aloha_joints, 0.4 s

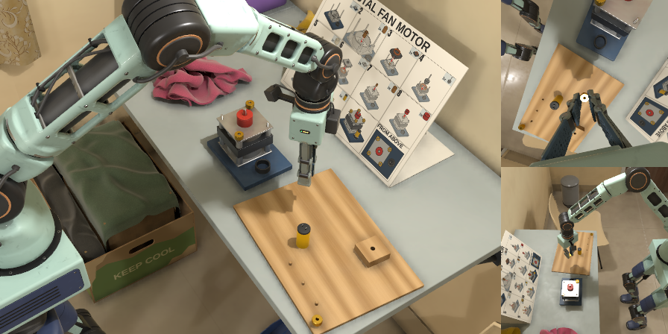R joints 29 46 28 91 -26 50 -118, 569 -98 116, 0 -1 -100, 80 60 0, 17. Torso joints 410. Base. Camera -60 -761 1092, 41 55 -73, 80 -59 0
[0.514, 0.796, 0.490, 1.580, -0.460, 0.881, -2.060, 0.13, 0.410, 0.000, 0.000, 0.000]

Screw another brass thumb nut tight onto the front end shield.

[0.481, 0.841, 0.712, 1.539, -0.620, 0.992, -2.705, 0.00, 0.410, 0.000, 0.000, 0.000]
